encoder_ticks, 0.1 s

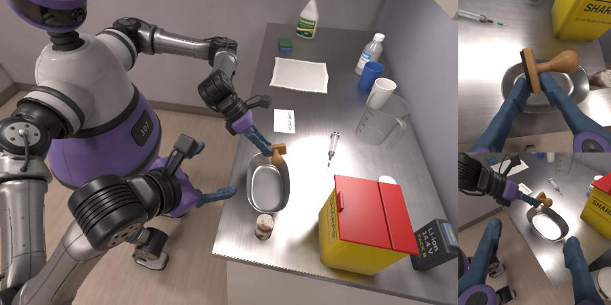R joints 49 56 -11 112 -77 81 6, 477 -255 258, 40 76 -51, 73 -60 -33, 91. L joints 82 7 -75 93 -139 87 96, 572 -59 127, 68 -16 -72, 14 -93 34, 16. Torso joints 215. Camera 563 -517 639, -13 63 -77, 98 20 0
2607,2682,1923,3324,1175,2972,2111,91,2981,2128,1195,3105,470,3041,3135,16,215

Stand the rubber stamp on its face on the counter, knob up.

2699,2650,1832,3327,1101,2979,2270,86,2956,2172,1229,3160,443,2996,3186,0,215
